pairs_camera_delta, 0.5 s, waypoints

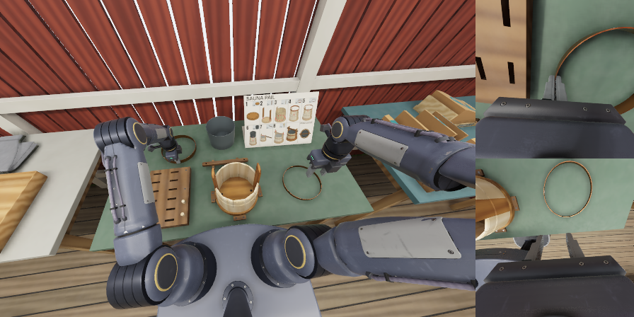R 290 53 588, 0 58 82, 99 -11 7, 45. L -339 13 902, 0 57 82, -21 -80 56, 1. Base. Camera 771, 0 -57 -82

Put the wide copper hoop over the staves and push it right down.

R: position x=-93 y=-28 z=+47 rotation rx=+0.1 ry=-22.4 rz=+20.5 | L: position x=+45 y=-16 z=-85 rotation rx=+0.0 ry=+0.1 rz=+0.1 grip=-1 | base forward=+0 left=+0 turn_left=+0.0
